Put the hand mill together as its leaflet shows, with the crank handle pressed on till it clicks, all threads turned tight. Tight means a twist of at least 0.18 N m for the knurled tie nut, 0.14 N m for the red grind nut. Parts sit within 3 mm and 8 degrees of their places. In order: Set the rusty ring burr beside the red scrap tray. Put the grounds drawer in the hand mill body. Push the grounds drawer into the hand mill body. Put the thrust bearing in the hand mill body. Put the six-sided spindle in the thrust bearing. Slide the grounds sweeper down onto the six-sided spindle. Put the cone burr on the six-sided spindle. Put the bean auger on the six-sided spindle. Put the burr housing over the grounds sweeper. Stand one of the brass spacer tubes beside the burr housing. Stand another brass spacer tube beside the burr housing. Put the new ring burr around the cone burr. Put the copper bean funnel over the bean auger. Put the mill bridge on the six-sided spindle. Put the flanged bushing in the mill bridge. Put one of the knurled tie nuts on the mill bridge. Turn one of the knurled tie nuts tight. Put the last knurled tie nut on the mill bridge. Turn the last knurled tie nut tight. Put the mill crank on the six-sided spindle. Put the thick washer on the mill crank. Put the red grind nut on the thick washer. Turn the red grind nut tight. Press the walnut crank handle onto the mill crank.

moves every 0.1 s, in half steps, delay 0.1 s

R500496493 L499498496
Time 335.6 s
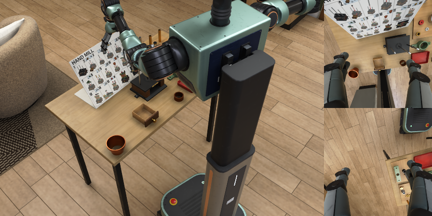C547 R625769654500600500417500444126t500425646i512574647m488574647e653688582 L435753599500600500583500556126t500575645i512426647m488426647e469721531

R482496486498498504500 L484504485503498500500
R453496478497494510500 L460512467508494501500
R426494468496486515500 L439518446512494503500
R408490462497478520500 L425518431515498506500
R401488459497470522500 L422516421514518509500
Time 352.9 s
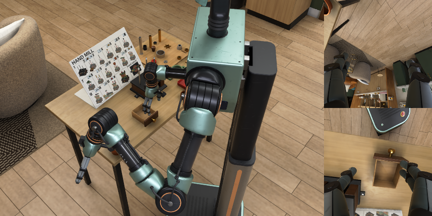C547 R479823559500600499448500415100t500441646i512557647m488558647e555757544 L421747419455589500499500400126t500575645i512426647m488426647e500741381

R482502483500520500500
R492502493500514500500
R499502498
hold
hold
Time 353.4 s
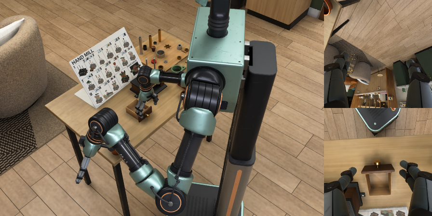C547 R472824553501600500432500427100t500441646i512557647m488558647e549758539 L421747419455589500499500400126t500575645i512426647m488426647e500741381

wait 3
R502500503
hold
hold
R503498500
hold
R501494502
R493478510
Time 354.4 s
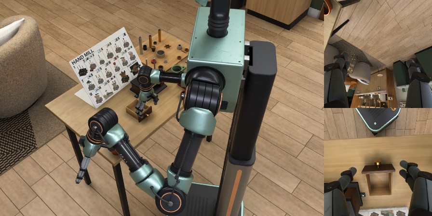C547 R472824554501600500432500427100t500441646i512557647m488558647e550758539 L421747419455589500499500400126t500575645i512426647m488426647e500741381

R481464522
R467476533
R459498539500498500500
R469520531500496500500
R483528518
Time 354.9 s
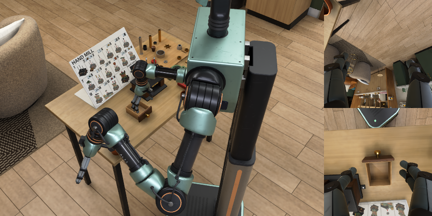C547 R465820560501600500433500426100t500441646i512557647m488558647e543758545 L421747419455589500499500400126t500575645i512426647m488426647e500741381

R495518506500498503500
R501504502
hold
hold
R503516500
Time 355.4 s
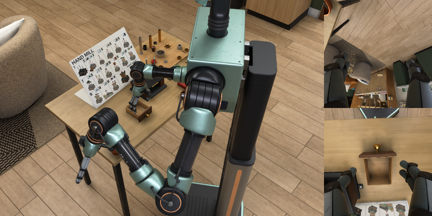C547 R463824562500600500434500425100t500441646i512557647m488558647e541757547 L422747419455589500499500400126t500575645i512426647m488426647e500741381

R503532498
R503536498
R502532499
R503530500
R503526500500500500500t500505500i500497500m500496500
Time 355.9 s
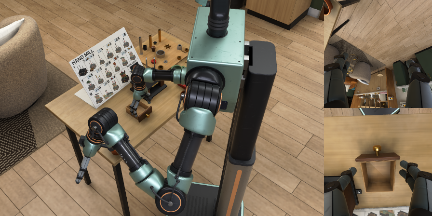C547 R463831562500600500434500425100t500441646i512557647m488558647e540757547 L421747419455589500499500400126t500575645i512426647m488426647e500741381

R503520500t500506500i500496500m500495500
R500514500i500496500
Ri500496500m500495500
Ri500496500m500495500
Rt500501500i500496500m500495500
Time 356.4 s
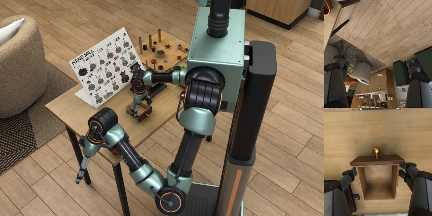C547 R463836562500600500434500425090t500447646i512553647m488553647e539757547 L421747419455589500499500400126t500575645i512426647m488426647e500741381

Rt500502500i500496500m500495500
Rt500503500i500495500m500501500
Rt500499500m500501500
Rt500507500i500495500m500494500
Rt500522499i500485500m500482500
Rt500536495i500475498m500473498
Rt500538493i500471496m500471496
Rt500539493i500470496m500470496
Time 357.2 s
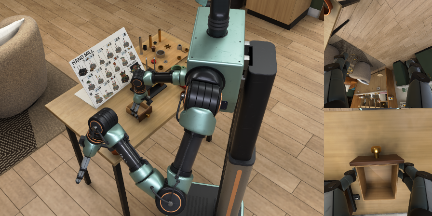C547 R463836562500600500434500425082t500449646i512548647m488548647e539757547 L421747419455589500499500400126t500575645i512426647m488426647e500741381

R503496500m500469496
R503486500
R503476500
R501470502
R501470502
R500480500
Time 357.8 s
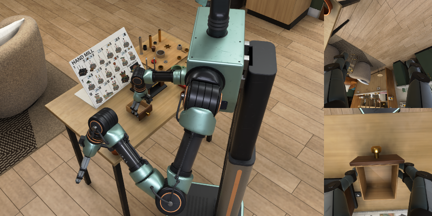C547 R463832562500600500434500425081t500449645i512548647m488548647e540757547 L421747419455589500499500400126t500575645i512426647m488426647e500741381

hold
R502498499
hold
R504494502500498500500
R510472507500492500500
R522448513500488500500
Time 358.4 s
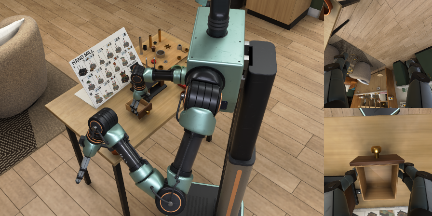C547 R463830562500600500434500425081t500449645i512548647m488548647e540757547 L421747419455589500499500400126t500575645i512426647m488426647e500741381

R543436527500486500500
R564438542500486500500
R580456550500488500500
R588474554500492500500
R591494554500498500500
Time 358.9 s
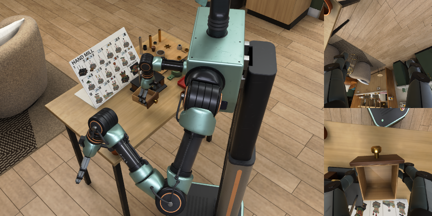C547 R474816568500600500443500418081t500450645i512548647m488548647e555755558 L421747419455589500499500400126t500575645i512426647m488426647e500741381

R589512555500504500500
R580530552500512500500
R566540548500516500500
R546544538500518500500
R525542526501518502500
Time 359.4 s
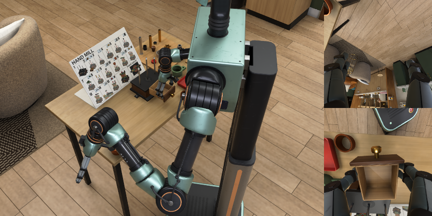C547 R498821584500600500439500421081t500450645i512548647m488548647e575742578 L422747419455589500499500400126t500575645i512426647m488426647e500741381

R509538516501512502500
R499532508
R495526506500502500500
R495522506
R495512504
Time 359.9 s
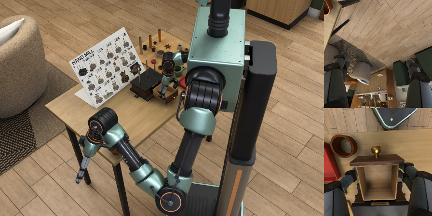C547 R500831589500600500432500427081t500450645i512548647m488548647e574743577 L421747419455589500499500400126t500575645i512426647m488426647e500741381

hold
R503498500
hold
R501498502
R495498504
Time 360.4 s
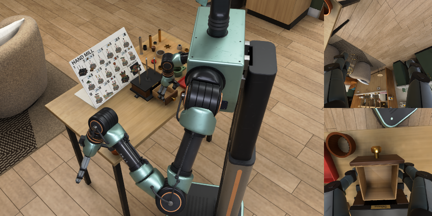C547 R499832589500600500432500427081t500450645i512548647m488548647e572744576 L421747419455589500499500400126t500575645i512426647m488426647e500741381

R491498504
R491498504
R492498506
R493498508
R493498508
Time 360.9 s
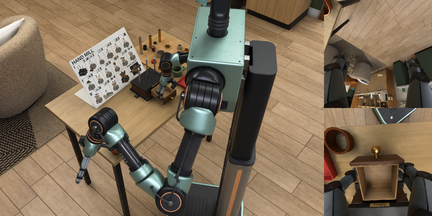C547 R497833590500600500432500427081t500450645i512548647m488548647e570745576 L421747419455589500499500400126t500575645i512426647m488426647e500741381

R493498508
R495498506
R498498504
hold
hold
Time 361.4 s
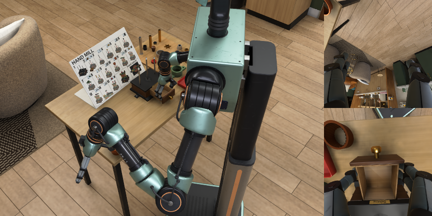C547 R495833592500600500432500427081t500450645i512548647m488548647e568745577 L421747419455589500499500400126t500575645i512426647m488426647e500741381

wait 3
R502498499
hold
hold
R490498507
R480498517
R475498524
R475498524
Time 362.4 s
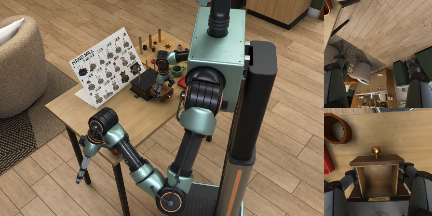C547 R493833595500600500432500427081t500450645i512548647m488548647e566746578 L421747419455589500499500400126t500575645i512426647m488426647e500741381

R475498524
R480498520
R485500516
R490500510
R495500504
